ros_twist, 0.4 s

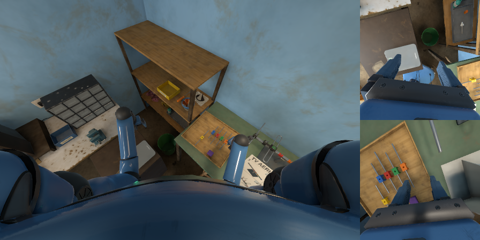R 356 -377 137, 16 -21 -96, -86 -52 -3, 52. L 477 274 238, 17 2 -98, 32 -95 3, 94. Base. Camera 98 -1 955, 51 -1 -86, -3 -100 0

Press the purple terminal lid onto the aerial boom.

right_twist: {linear: {x: -0.026, y: 0.204, z: -0.074}, angular: {x: -0.21, y: -0.09, z: 0.34}}
right_gripper: {position: 0.052}
left_twist: {linear: {x: 0.000, y: 0.000, z: 0.000}, angular: {x: 0.00, y: 0.00, z: 0.00}}
left_gripper: {position: 0.094}
cmd_vel: {linear: {x: 0.000, y: 0.000}, angular: {z: 0.000}}
